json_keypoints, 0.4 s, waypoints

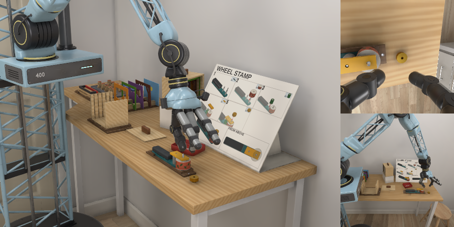R 796 78 106, 27 -7 -96, 92 -28 28, 37, tips 0 -31 175, 30 125 157, 0 29 178, -30 122 160. Base. Camera 1678 -856 609, -68 67 -30, 70 71 0
{"arm": {"points": [763.0, 86.3, 221.6, 769.9, 85.9, 98.5, 821.7, 70.0, 114.5], "thumb": [0.0, -31.2, 175.5], "index": [30.3, 124.5, 156.9], "middle": [0.0, 28.6, 177.9], "ring": [-30.3, 121.9, 159.5]}, "base": [0.0, 0.0, 0.000]}

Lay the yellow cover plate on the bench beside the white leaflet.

{"arm": {"points": [728.6, 99.3, 219.9, 753.6, 106.1, 99.3, 791.6, 67.8, 118.6], "thumb": [0.0, -32.1, 175.4], "middle": [0.0, 28.5, 177.9], "ring": [-30.3, 125.6, 156.0]}}
